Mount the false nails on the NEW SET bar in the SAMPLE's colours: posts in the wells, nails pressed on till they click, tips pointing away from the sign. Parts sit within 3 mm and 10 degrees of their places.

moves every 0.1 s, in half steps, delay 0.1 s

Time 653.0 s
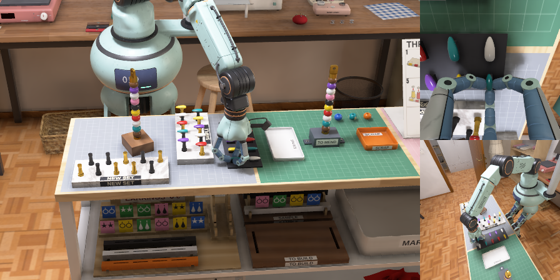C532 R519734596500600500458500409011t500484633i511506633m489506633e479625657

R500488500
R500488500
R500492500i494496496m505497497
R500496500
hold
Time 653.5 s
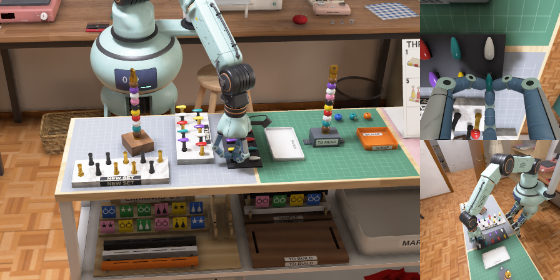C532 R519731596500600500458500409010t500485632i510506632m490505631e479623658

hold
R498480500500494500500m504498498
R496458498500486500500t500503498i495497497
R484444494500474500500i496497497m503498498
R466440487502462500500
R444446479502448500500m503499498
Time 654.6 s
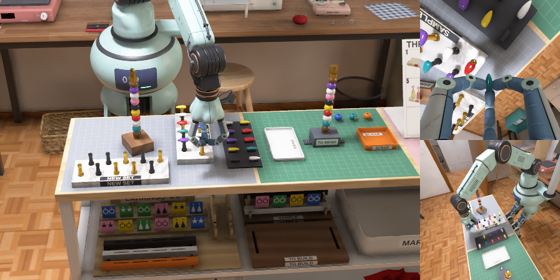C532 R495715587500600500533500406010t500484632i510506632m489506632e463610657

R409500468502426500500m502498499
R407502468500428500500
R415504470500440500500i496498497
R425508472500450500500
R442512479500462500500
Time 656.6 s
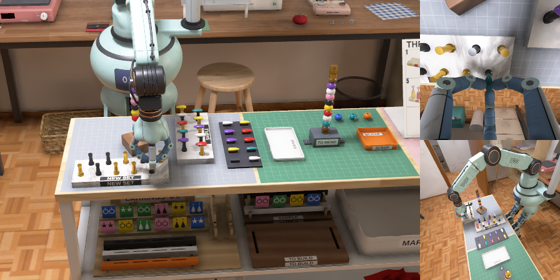C532 R464723576499600501592501460011t500484632i511506632m489506632e450618650

R500502500t500501499i498498498m501499499
Rt500500501i499500500m500499500
Rt500498500i502501500m498501500
Rt500496500i504502500m497502500
hold
Rt500498500i504502500m497502500
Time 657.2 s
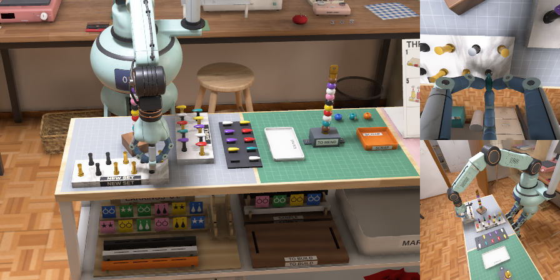C532 R464723576499600501592501460016t500481632i513507633m487507632e450618650

R500494500t500501500m497502500
R500488502t500501500
R496488508i501501500
R494492512m500501501
R496496508
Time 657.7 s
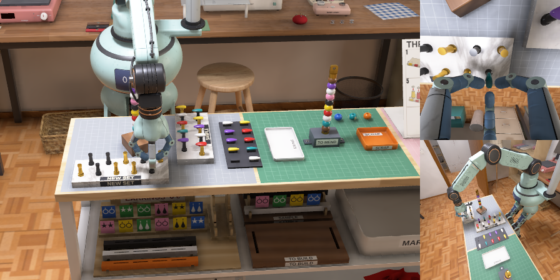C532 R463721577500600500592501460021t500481632i516509633m484509632e449615651

R500498504
hold
hold
hold
R500498500t500505500i495498500m505497500
R500496500
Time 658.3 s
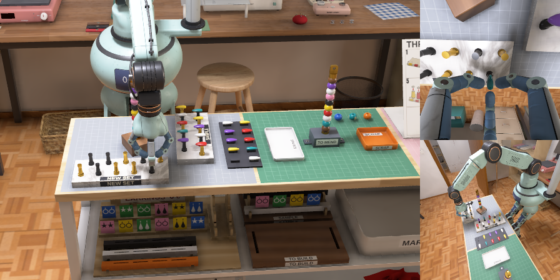C532 R463721578499600501592501460020t500482632i516509633m485509633e449614651

R500496500498500498500i495498500
Rt500504501i495497500m505497500
Rt500504501i496497500m505497500
Rt500504500i496497500m505497500
R500504500t500505500i495497500m505497500
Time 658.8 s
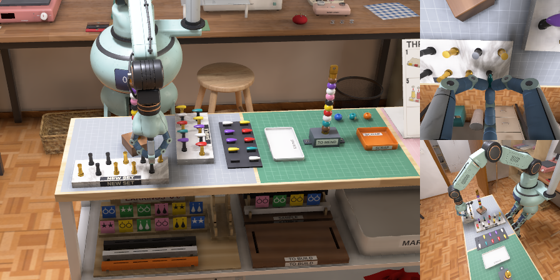C532 R463720578500600500592499460004t500489633i509505633m492505633e449613652

R500506500t500505500i495497500
R500510500t500505499m503498499
R500512500t500503498i496498497m504497497
R500516500t500503497i495497496m506497496
R500522500m505497497
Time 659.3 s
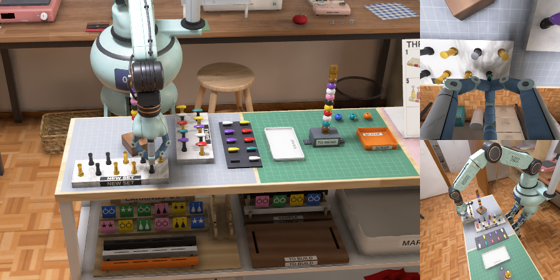C532 R463722578500600499592499460000t500492633i507503633m494503633e449614651

R500526500t500511492i485492488m515492489
R500530500t500519486i476487477m523487478
R500528500502502500500t500522482i472485470m527485470
R500526502502504500500m527485471
R500514502502504500500
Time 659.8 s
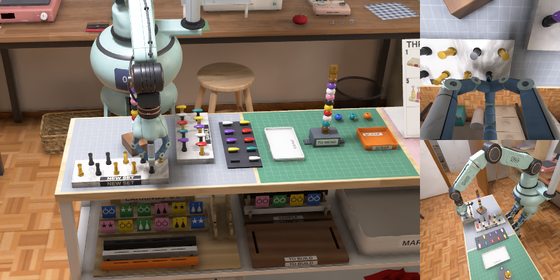C532 R463722578501600499591499459000t500494631i506503631m495503631e449615651

R500502502
R500502502
R500502502
hold
hold
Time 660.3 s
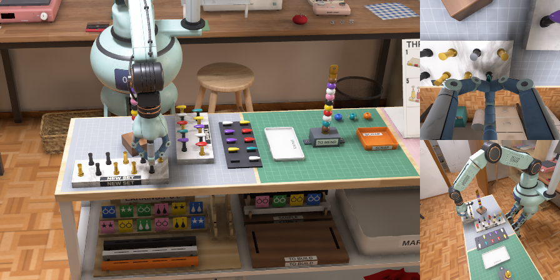C532 R463722578501600499591499458000t500494632i506502632m495503632e449614651

R500496500i474486470m526485470
R500490500t500512488i482491480m518489480
R502480502500502500500t500496497i500501494m500500495
R508474504500508500500t500483500i514509500m485509500
R530476517500518500500t500483502i515510502m484510502
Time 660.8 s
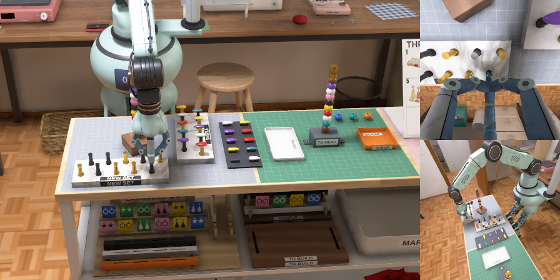C532 R464718578501600500589499455003t500489630i509504630m493504629e449612652

R553482529500532500500
R575490540500550500500
R589496548500562500500
R591498550500570500500i501501500
R589498548500576500500m499500500
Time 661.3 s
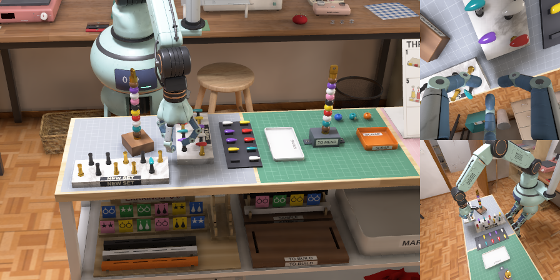C532 R484715590500600499558499419032t500476633i521512633m479512633e459605658

R587500548500576500500
R587502548500576500500
R589506548500576500500
R589512548500574500500
R577524544500564498500
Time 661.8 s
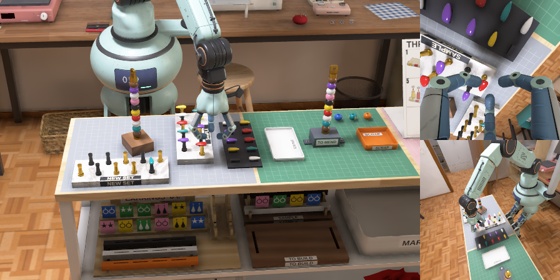C532 R509717603499600499490499400033t500476633i521512633m479512633e472605664

R559538533500550498500
R538546521500538500500
R520548510500526500500
R506538504500514498500
R500526502
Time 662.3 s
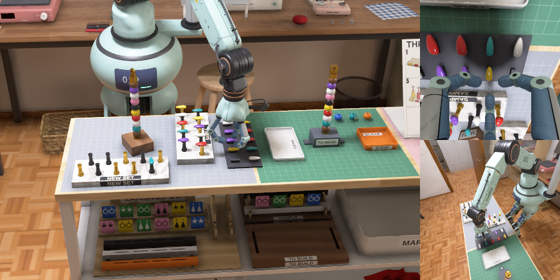C532 R518728608499600500459500409033t500476633i521512633m479512633e478611663

R500516500
R500512500
hold
hold
hold
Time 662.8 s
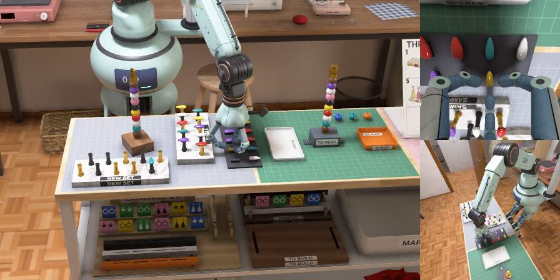C532 R518730608500600500459500409033t500476633i521512633m479512633e479613663

R500508500t500505500i496497500m504498500
R500518500500502500500
R500516500t500505500i495498500m504498500
R500508500t500503500i495498500m505497500
Rt500503500i495498500
Rt500503500i496497500m504497500
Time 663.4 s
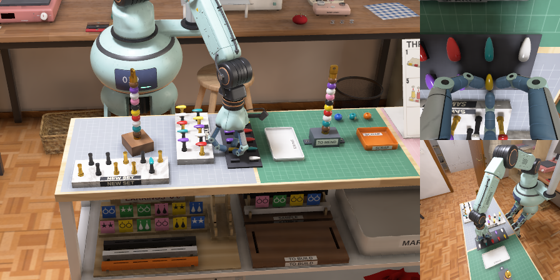C532 R518733608500600500458500409021t500482633i515509633m484509633e479615662

Rt500504500i496497500m505497500
Rt500504500i496497500
Rt500502500i498499500m505498500
R500498500t500501499i497499498m502499498
R500494500t500503497i495497495m505497495
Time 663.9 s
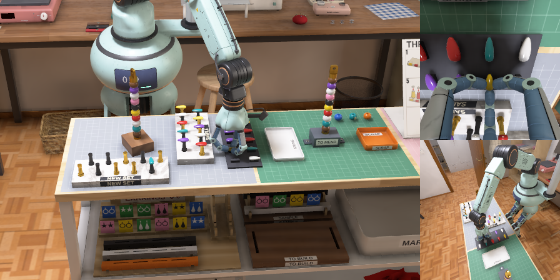C532 R518733608500600500459500409012t500485633i512507634m488507634e479614662

R500490500i495497496m504498496
R500490500i496497497m502499498
R500492500
R500494500i497497498
hold
